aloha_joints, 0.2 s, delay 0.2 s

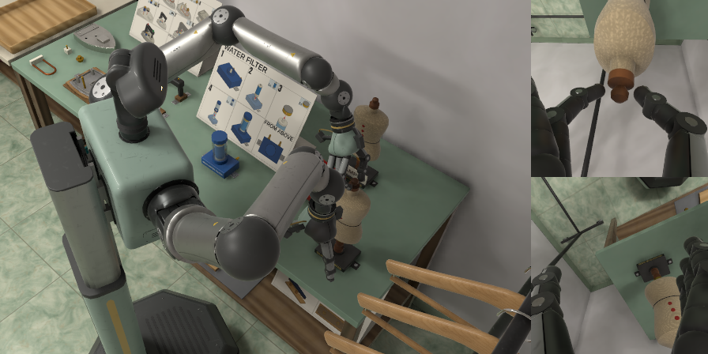R joints 3 133 14 137 -64 40 61, 345 -340 303, 0 1 -100, 0 100 1, 126, tips 0 -75 145, 23 74 147, 0 74 147, -23 74 147. L joints 120 -2 -101 76 -52 30 19, 541 -218 331, 7 -47 -88, 97 25 -5, 31, tips 0 25 145, 23 -95 136, 0 -23 146, -23 -96 135. Torso joints 714. Base. Camera -139 -916 1381, 34 57 -74, 88 -47 4
[2.087, -0.042, -1.770, 1.320, -0.915, 0.518, 0.323, 0.24, 0.000, 0.025, 0.145, 0.023, -0.095, 0.136, 0.000, -0.023, 0.146, -0.023, -0.096, 0.135, 0.058, 2.317, 0.247, 2.389, -1.119, 0.692, 1.060, 1.00, 0.000, -0.075, 0.145, 0.023, 0.074, 0.147, 0.000, 0.074, 0.147, -0.023, 0.074, 0.147, 0.714, 0.000, 0.000, 0.000]

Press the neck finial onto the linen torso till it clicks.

[2.160, -0.025, -1.733, 1.302, -0.968, 0.591, 0.318, 0.25, 0.000, 0.026, 0.144, 0.023, -0.103, 0.129, 0.000, -0.024, 0.146, -0.023, -0.102, 0.130, 0.058, 2.317, 0.248, 2.390, -1.118, 0.693, 1.061, 1.00, 0.000, -0.075, 0.145, 0.023, 0.074, 0.147, 0.000, 0.074, 0.147, -0.023, 0.074, 0.147, 0.714, 0.000, 0.000, 0.000]
